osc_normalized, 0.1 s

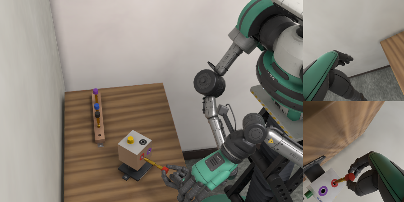R 447 -9 935, 58 -82 3, 77 54 -33, 13, tips 15 31 124, 24 60 126, 6 58 125, -10 43 56, -22 41 51. L 486 295 1240, 0 -1 -100, -100 -5 1, 96, tips 15 12 123, 21 -106 124, 4 -106 125, -13 -107 122, -28 -104 102. Base. Camera 819 812 2076, -26 -70 -67, -94 35 1

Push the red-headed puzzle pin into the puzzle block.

[0.017, -0.022, 0.002, 0.000, 0.000, 0.000, 0.99, 0.000, 0.000, 0.000, 0.000, 0.000, 0.000, 0.000, 0.000, 0.000, 0.000, 0.000, 0.000, 0.000, 0.000, 0.000, 0.000, 0.000, 0.000, 0.000, 0.000, 0.000, -1.00, 0.000, 0.000, 0.000, 0.000, 0.000, 0.000, 0.000, 0.000, 0.000, 0.000, 0.000, 0.000, 0.000, 0.000, 0.000, 0.000, 0.000, 0.000]
